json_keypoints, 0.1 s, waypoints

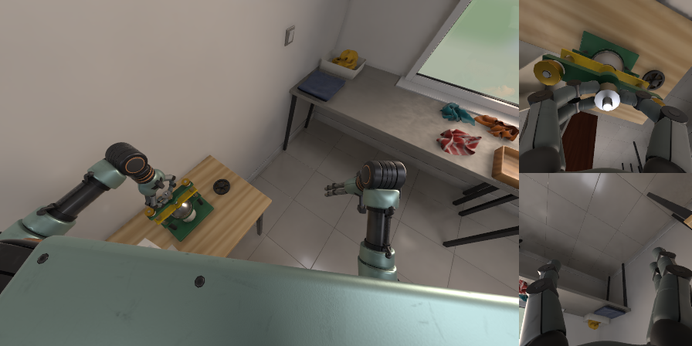R 436 -284 263, 27 -11 -96, 1 99 -11, 126, tips 0 -75 146, 12 74 147, -12 74 147. L 350 387 242, 0 0 -100, 97 -24 0, 24, tips 0 24 130, 12 -15 132, -12 -18 130. Base. Camera 122 9 842, 53 6 -85, 12 -99 0
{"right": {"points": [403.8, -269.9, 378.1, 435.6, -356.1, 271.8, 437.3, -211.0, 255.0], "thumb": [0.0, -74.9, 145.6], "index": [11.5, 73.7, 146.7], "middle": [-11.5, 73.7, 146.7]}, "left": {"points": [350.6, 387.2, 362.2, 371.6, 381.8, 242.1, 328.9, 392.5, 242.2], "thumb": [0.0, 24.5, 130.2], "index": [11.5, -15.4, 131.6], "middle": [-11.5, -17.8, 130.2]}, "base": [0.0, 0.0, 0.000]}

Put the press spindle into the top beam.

{"right": {"points": [403.2, -269.5, 378.9, 435.1, -355.8, 272.7, 436.8, -210.7, 255.8], "index": [11.5, 73.6, 146.8], "middle": [-11.5, 73.6, 146.8]}, "left": {"points": [350.4, 385.1, 362.2, 373.0, 380.5, 242.2, 328.1, 389.9, 242.2], "thumb": [0.0, 26.1, 130.2], "index": [11.5, -17.1, 131.6], "middle": [-11.5, -19.4, 130.1]}, "base": [0.8, 0.0, 0.000]}
